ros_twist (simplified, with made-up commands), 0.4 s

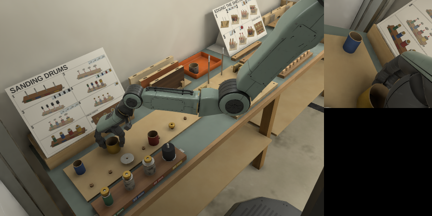R 601 429 45, 1 1 -100, 77 64 1, 49, tips 19 21 149, 31 88 150, 8 89 150, -13 49 79. Base. Camera -126 736 815, 60 -49 -63, -68 -72 -9

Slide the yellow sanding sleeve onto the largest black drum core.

twist: {linear: {x: -0.001, y: 0.000, z: 0.074}, angular: {x: 0.00, y: 0.00, z: -0.02}}
gripper: {position: 0.033}
thumb: {thumb_x: 0.001, thumb_y: 0.008, thumb_z: -0.001}
index: {index_x: 0.000, index_y: -0.010, index_z: -0.001}
middle: {middle_x: 0.000, middle_y: -0.004, middle_z: -0.001}
ring: {ring_x: 0.000, ring_y: 0.000, ring_z: -0.011}
cmd_vel: {linear: {x: 0.000, y: 0.000}, angular: {z: 0.000}}
